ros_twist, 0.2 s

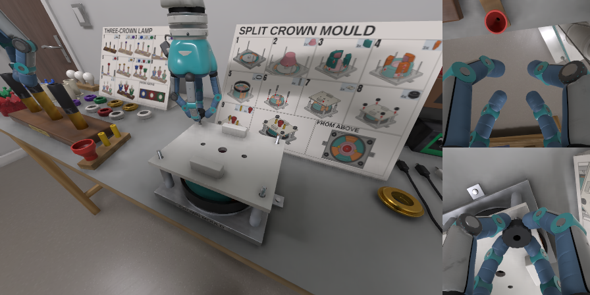R 457 50 115, 0 -1 -100, -3 -100 1, 21, tips 0 -16 123, 18 0 122, 0 19 123, -17 0 123. L 375 293 201, -1 -1 -100, 23 -97 1, 34, tips 0 24 123, 24 0 123, 0 -24 123, -24 0 123. Base. Head 0 38. Camera 163 0 251, 78 0 -62, 0 -100 0

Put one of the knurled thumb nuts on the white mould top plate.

right_twist: {linear: {x: -0.002, y: 0.002, z: -0.019}, angular: {x: 0.00, y: 0.01, z: -0.04}}
right_gripper: {position: 0.007}
right_thumb: {thumb_x: 0.000, thumb_y: 0.000, thumb_z: 0.000}
right_index: {index_x: 0.000, index_y: 0.000, index_z: 0.000}
right_middle: {middle_x: 0.000, middle_y: 0.000, middle_z: 0.000}
right_ring: {ring_x: 0.000, ring_y: 0.000, ring_z: 0.000}
left_twist: {linear: {x: 0.000, y: 0.000, z: 0.000}, angular: {x: 0.00, y: 0.00, z: 0.00}}
left_gripper: {position: 0.034}
left_thumb: {thumb_x: 0.000, thumb_y: 0.000, thumb_z: 0.000}
left_index: {index_x: 0.000, index_y: 0.000, index_z: 0.000}
left_middle: {middle_x: 0.000, middle_y: 0.000, middle_z: 0.000}
left_ring: {ring_x: 0.000, ring_y: 0.000, ring_z: 0.000}
cmd_vel: {linear: {x: 0.000, y: 0.000}, angular: {z: 0.00}}
head: {pan: 0.00, tilt: 0.00}
